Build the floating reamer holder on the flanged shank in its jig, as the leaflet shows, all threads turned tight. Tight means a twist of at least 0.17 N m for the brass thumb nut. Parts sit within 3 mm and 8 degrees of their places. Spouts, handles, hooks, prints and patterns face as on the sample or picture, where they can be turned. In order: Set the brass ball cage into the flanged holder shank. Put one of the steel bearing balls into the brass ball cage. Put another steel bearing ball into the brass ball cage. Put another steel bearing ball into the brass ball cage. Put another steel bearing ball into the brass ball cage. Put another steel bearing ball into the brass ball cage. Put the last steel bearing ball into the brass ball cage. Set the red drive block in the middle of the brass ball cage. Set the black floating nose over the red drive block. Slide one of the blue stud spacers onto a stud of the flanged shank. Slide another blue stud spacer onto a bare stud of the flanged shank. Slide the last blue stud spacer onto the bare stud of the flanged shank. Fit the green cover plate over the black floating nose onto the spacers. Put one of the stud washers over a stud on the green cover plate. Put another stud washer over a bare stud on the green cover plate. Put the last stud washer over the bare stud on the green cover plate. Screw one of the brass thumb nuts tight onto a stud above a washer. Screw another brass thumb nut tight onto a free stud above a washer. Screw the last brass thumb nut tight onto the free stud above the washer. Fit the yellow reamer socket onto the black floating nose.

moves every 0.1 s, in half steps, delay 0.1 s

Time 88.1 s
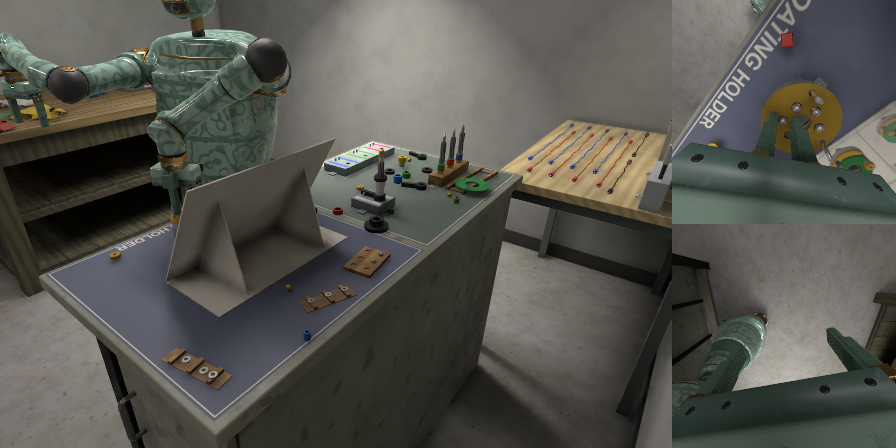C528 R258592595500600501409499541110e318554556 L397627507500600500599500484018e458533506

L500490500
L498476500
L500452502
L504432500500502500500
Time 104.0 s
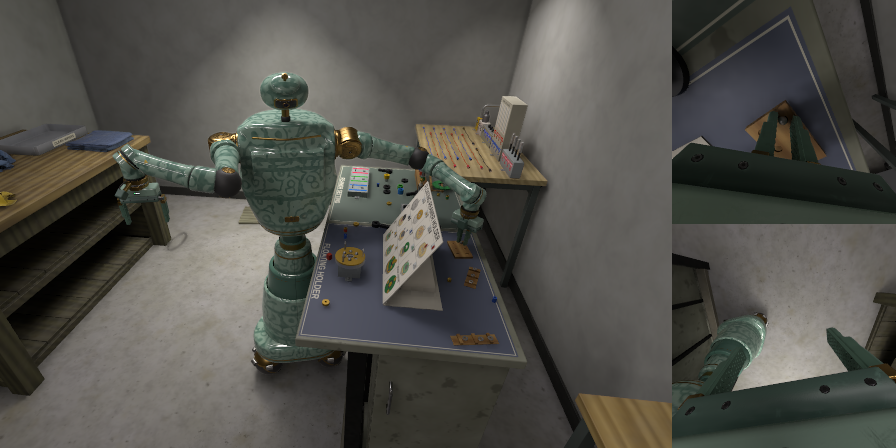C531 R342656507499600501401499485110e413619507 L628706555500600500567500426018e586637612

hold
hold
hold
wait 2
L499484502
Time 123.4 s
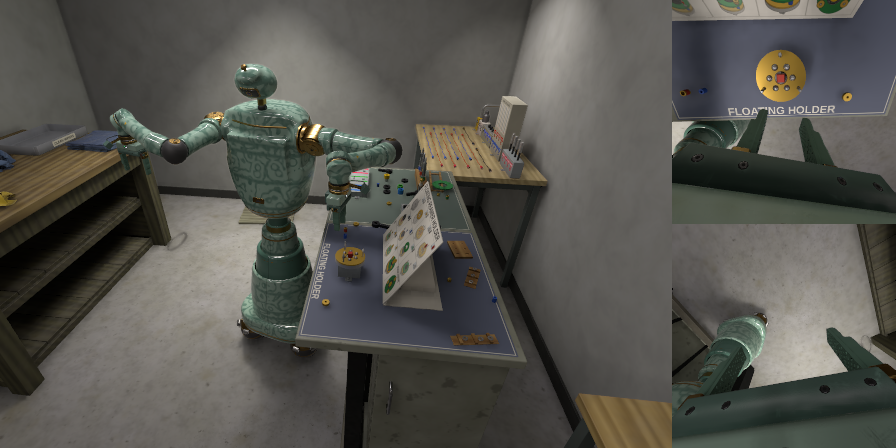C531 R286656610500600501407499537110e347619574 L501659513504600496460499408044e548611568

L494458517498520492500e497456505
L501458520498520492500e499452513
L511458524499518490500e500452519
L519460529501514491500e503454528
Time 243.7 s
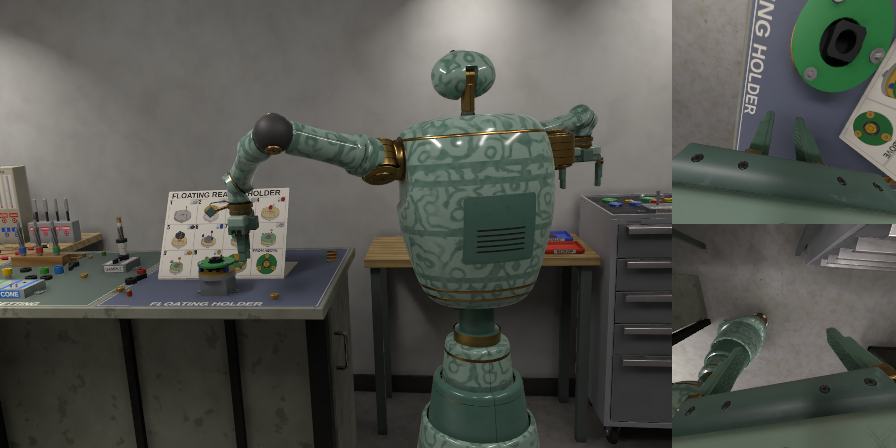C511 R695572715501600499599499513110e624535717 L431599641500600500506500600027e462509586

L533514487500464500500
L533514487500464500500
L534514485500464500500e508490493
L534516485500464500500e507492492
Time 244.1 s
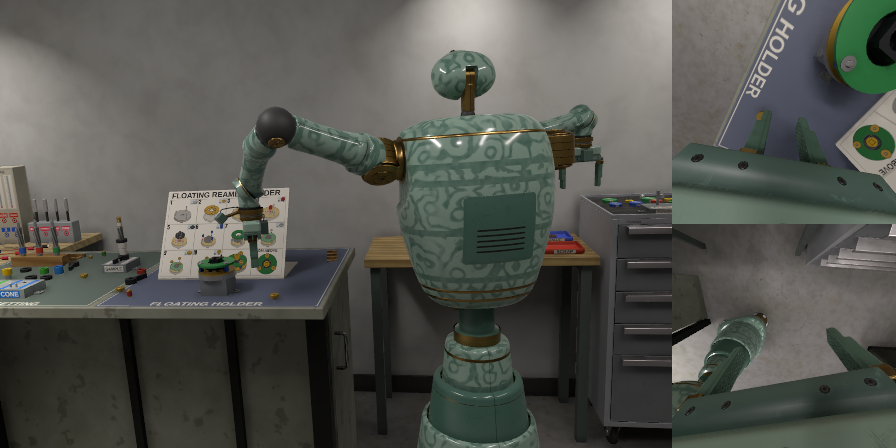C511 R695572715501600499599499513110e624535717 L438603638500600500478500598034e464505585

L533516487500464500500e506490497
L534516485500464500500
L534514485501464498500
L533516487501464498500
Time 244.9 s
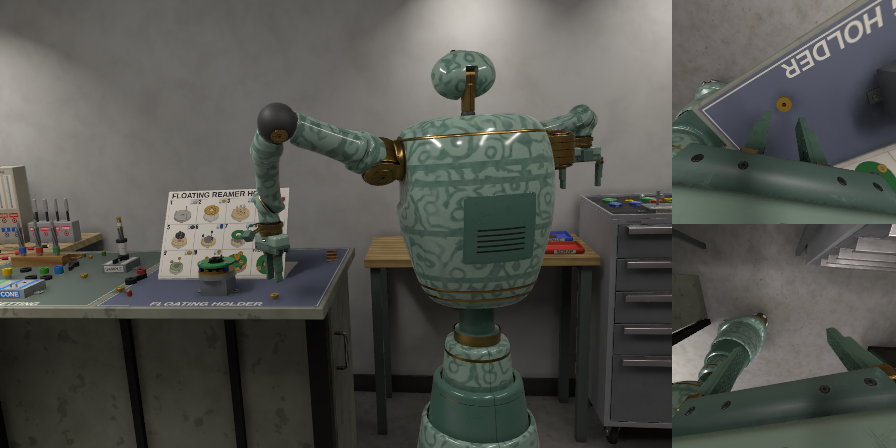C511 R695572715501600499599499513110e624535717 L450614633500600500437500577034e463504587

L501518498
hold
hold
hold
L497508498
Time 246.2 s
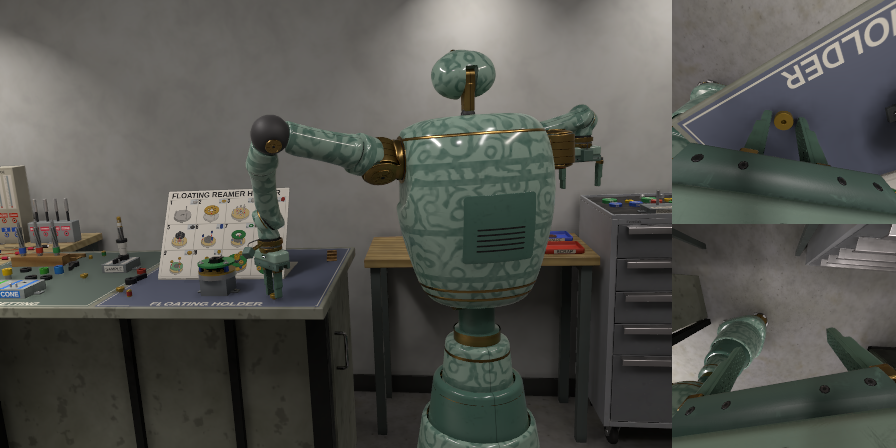C511 R695572715501600499599499513110e624535717 L449623632500600500437500577034e459510589

L500498500500500500466
hold
hold
hold
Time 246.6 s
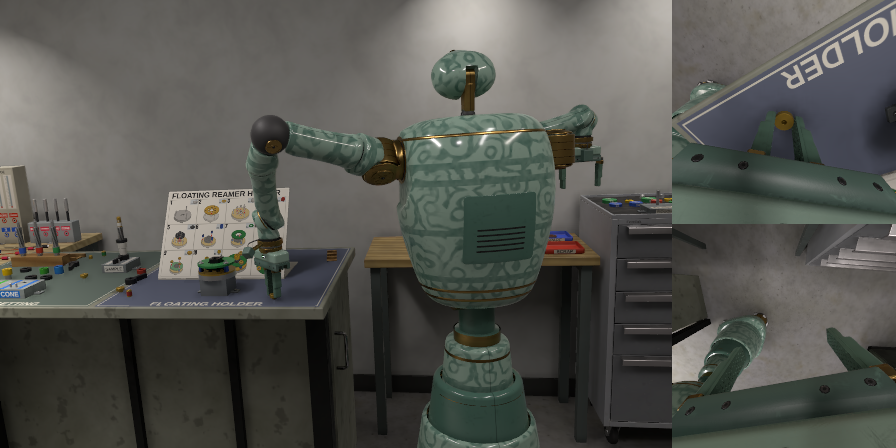C511 R695572715501600499599499513110e624535717 L449623632500600500437500577024e459510589

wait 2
L501484498
L500466500
L499442502500498500500
L494424506500494500500
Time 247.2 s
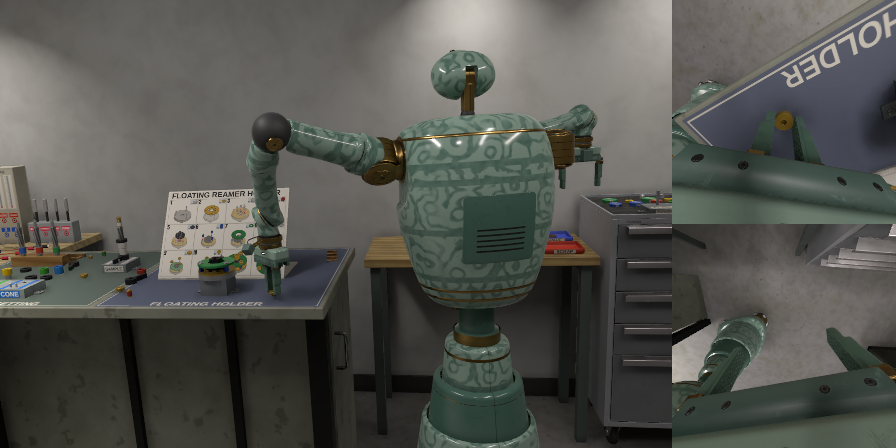C511 R695572715501600499599499513110e624535717 L448618632500600500436500577024e463505587

L480426519500482500500e522470490
L466442531501470498500
L458458536501464498500
L460468533500462500500
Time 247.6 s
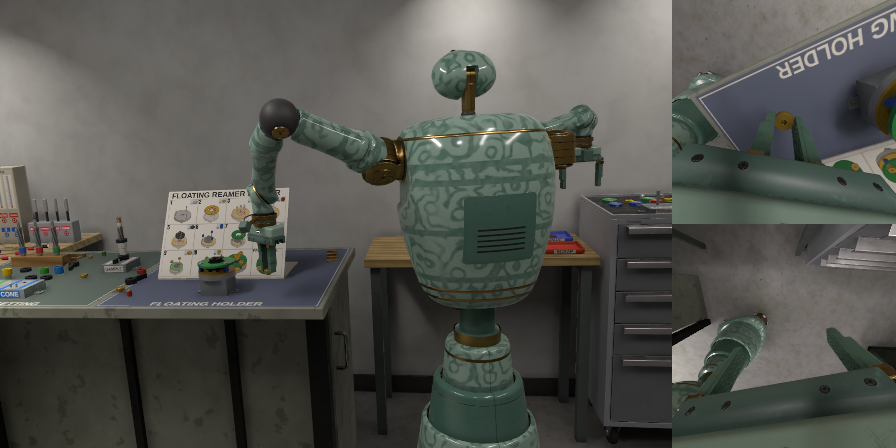C511 R695572715501600499599499513110e624535717 L443603637500600500425500566024e465500587

L467476529500462500500
L472480525500462500500
L477486519500464500500
L484490516500464500500
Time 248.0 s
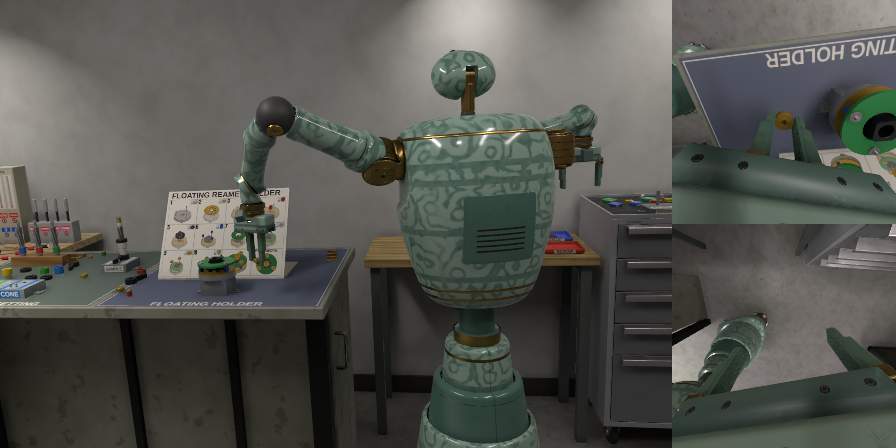C511 R695572715501600499599499513110e624535717 L436598643501600500409501541024e462499592

L488492514501462503500
L490492510501462503500
L492494507500462500500
L492494507500462500500
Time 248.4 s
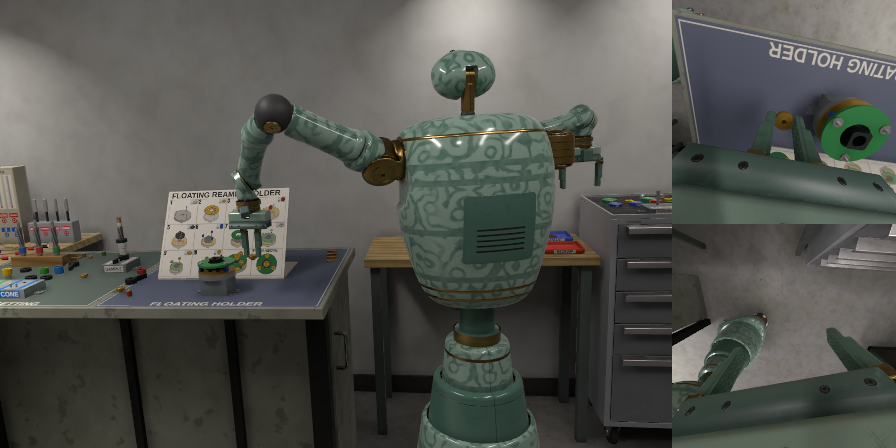C511 R695572715501600499599499513110e624535717 L434597645500600500401500514024e462497596

L492496507500462500500
L492494507500462500500e498498508
L492492507500464500500
L491492508502464501500
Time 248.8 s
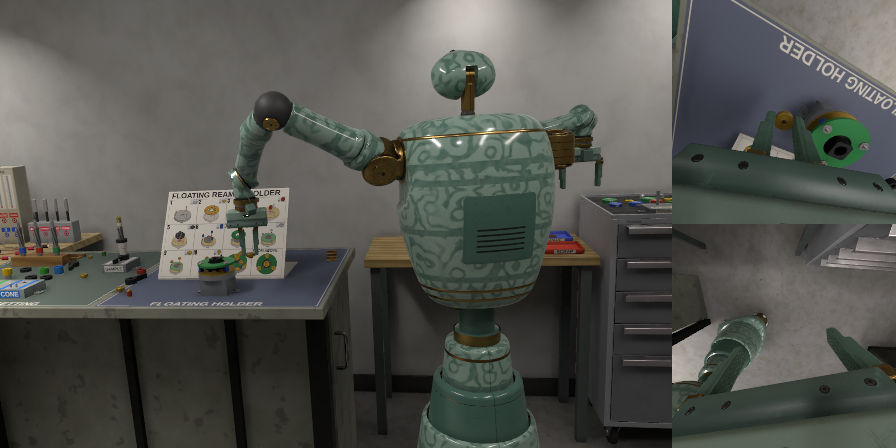C511 R695572715501600499599499513110e624535717 L432596647500600500401500485024e461496598

L488490509502462501500
L485490510500462500500
L481488512500462500500
L479488513500462500500
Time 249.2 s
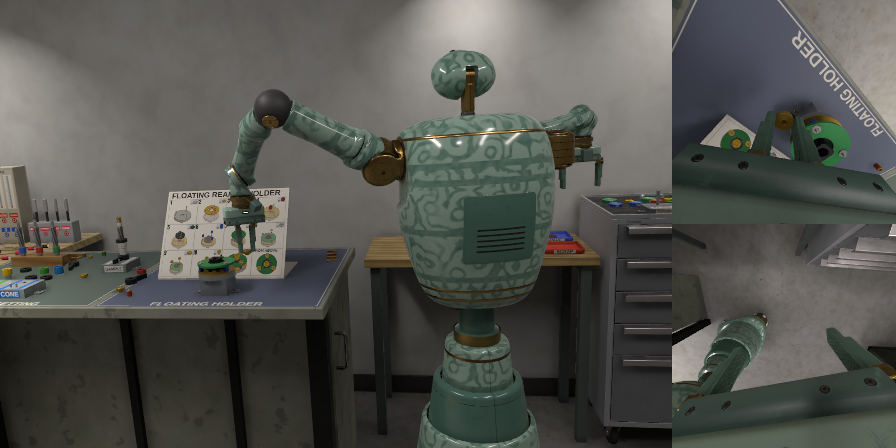C511 R695572715501600499599499513110e624535717 L429594649500600500408500461024e461495601

L478486515500464500500
L476486518500464500500
L473486519500462500500
L470486520501462503500
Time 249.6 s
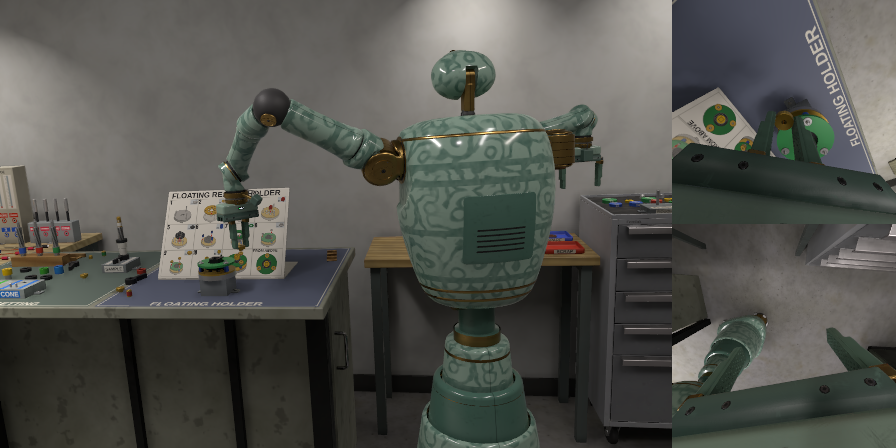C511 R695572715501600499599499513110e624535717 L423591653501600500425500434024e459494607

L467486521501462503500
L466488522500462500500
L464490526500462500500
L462490526502464501500
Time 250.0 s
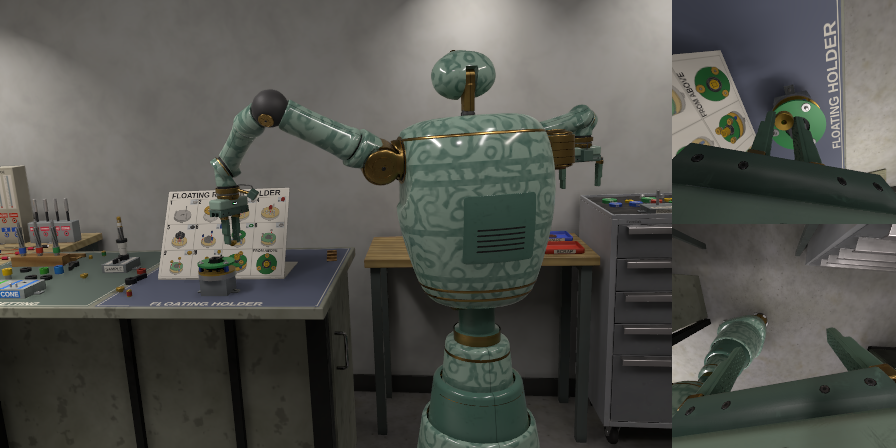C511 R695572715501600499599499513110e624535717 L416588658500600500448500415024e457496613

L461492528502464501500e482528520
L459496527502464501500e480536519
L463510525500466500500e477544519
L469526521499472502500e478552515
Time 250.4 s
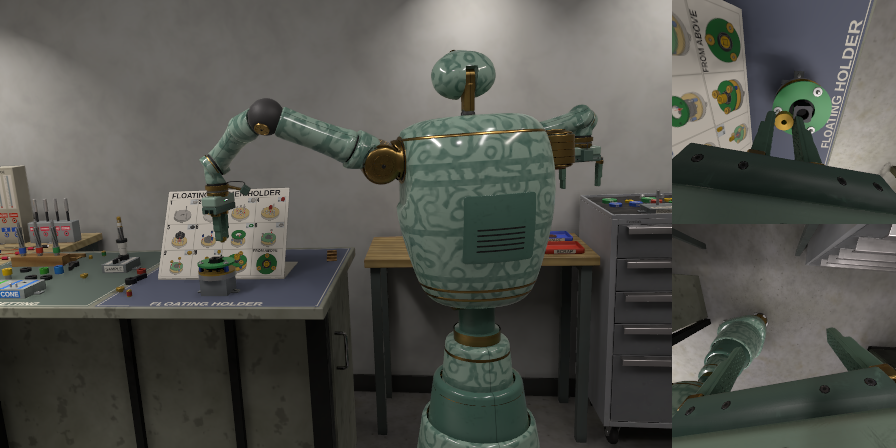C511 R695572715501600499599499513110e624535717 L407587664501600500473500404024e453503618

L481532512501484503500
L494532503
L500516500
hold
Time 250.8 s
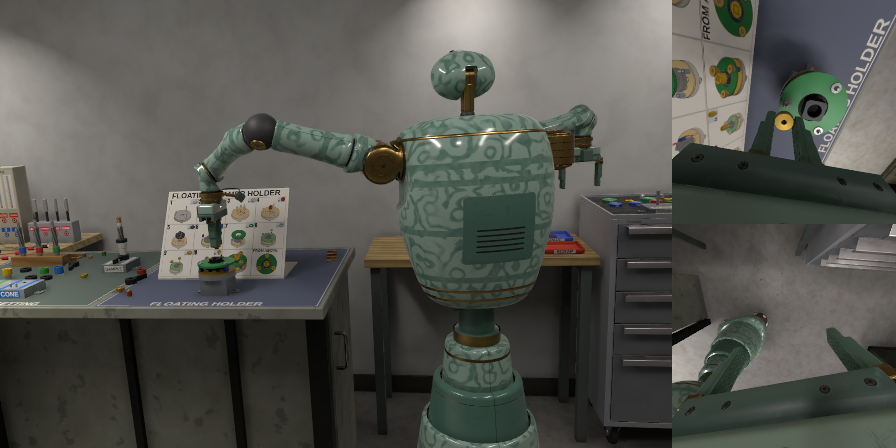C511 R695572715501600499599499513110e624535717 L404594666500600500483500401024e450510619

L500498500500500500500
hold
hold
L506502497
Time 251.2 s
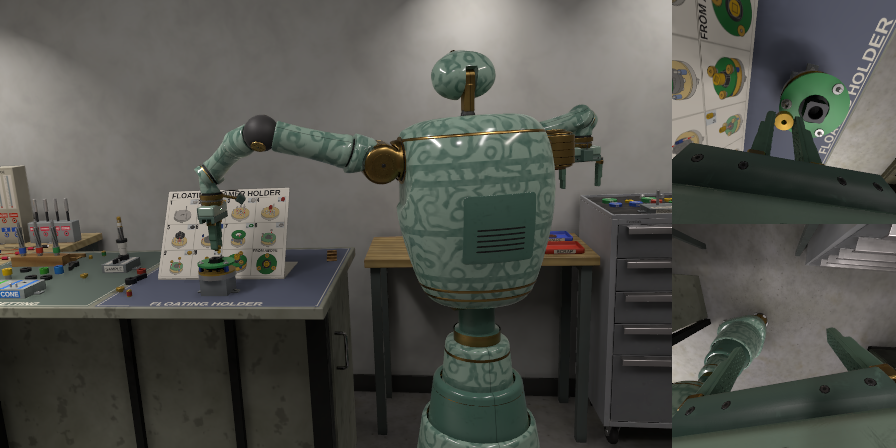C511 R695572715501600499599499513110e624535717 L404594666500600500483500401024e450510619

L512504495
L514504496
L514504496
L508510498
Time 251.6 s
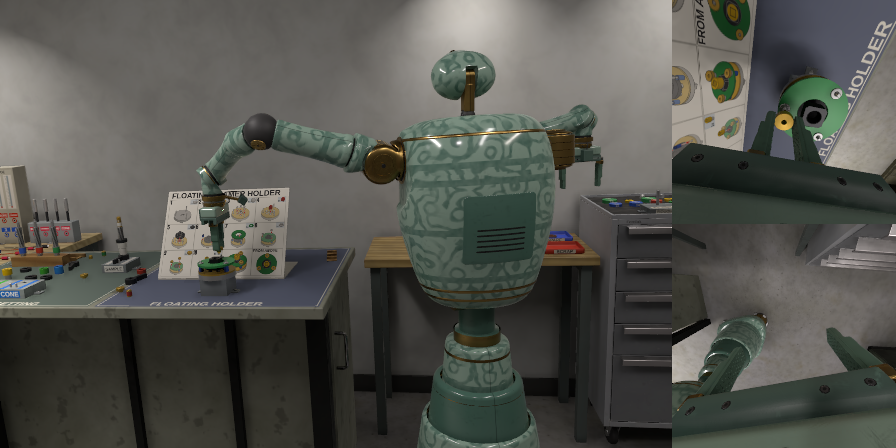C511 R695572715501600499599499513110e624535717 L406595666500600500483500401024e451509618

L503512499
L500512500
L501510498
L501506498
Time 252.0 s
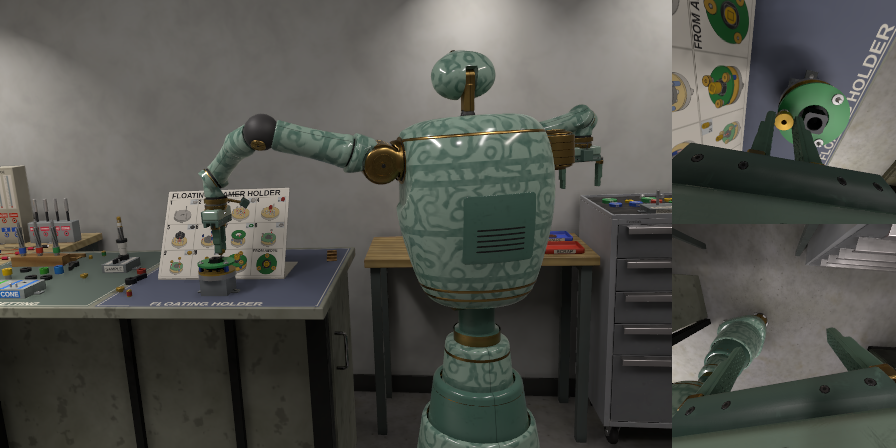C511 R695572715501600499599499513110e624535717 L407598666500600500483500401024e451509618

hold
hold
L501504498498526499500
L501504498498554499500
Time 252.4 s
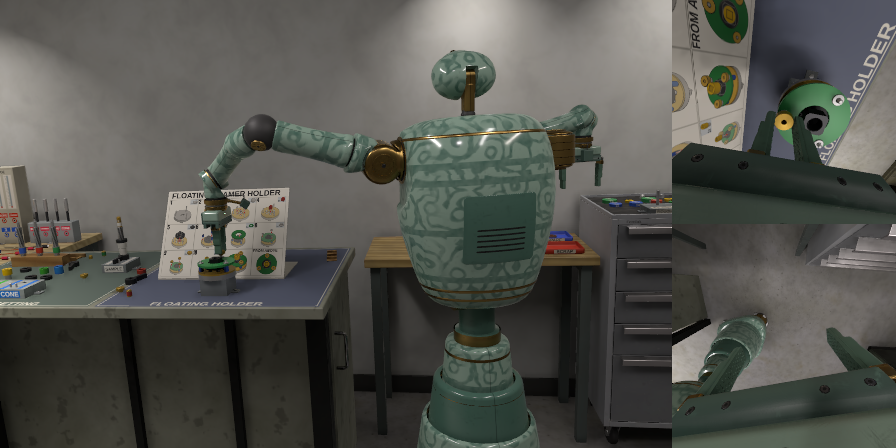C511 R695572715501600499599499513110e624535717 L407598666500600500476500403024e450510618

L501504498498580499500
L501504498500596500500
L501504498501602498500
L501504498498606499500
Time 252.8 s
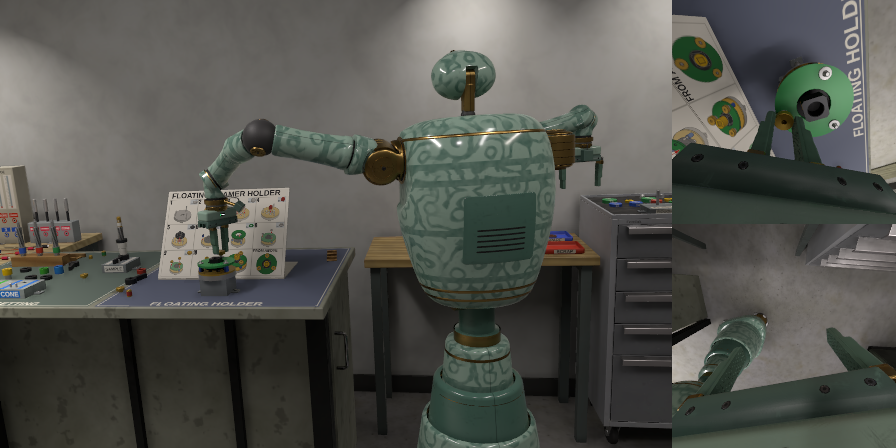C511 R695572715501600499599499513110e624535717 L407598666499600500427500431024e450512616

L501504498498606499500
L501504498498604499500
L501504498498604499500
L501504498498606499500
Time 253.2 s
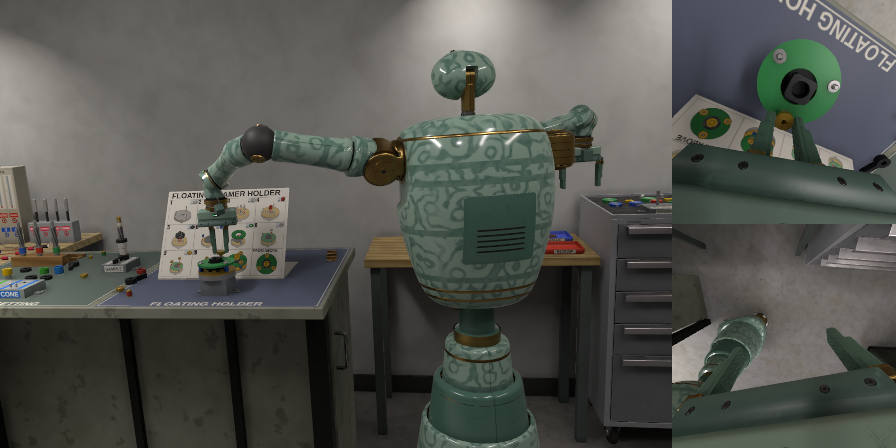C511 R695572715501600499599499513110e624535717 L407598666500600500401500512024e449517613

L501504498498604499500
L501504498499606497500
L501504498499606497500
L501504498500604500500
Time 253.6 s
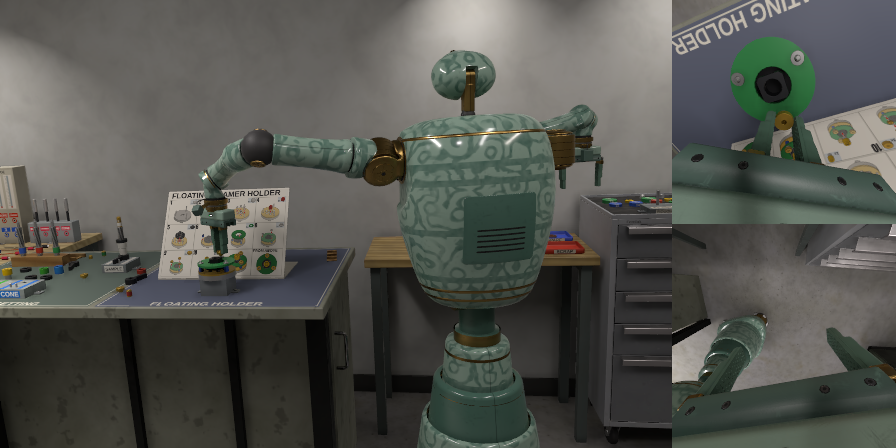C511 R695572715501600499599499513110e624535717 L407598666500600500438500579024e449519612

L501504498500604500500
L501504498498606499500
L501504498498606499500
L501504498498606499500
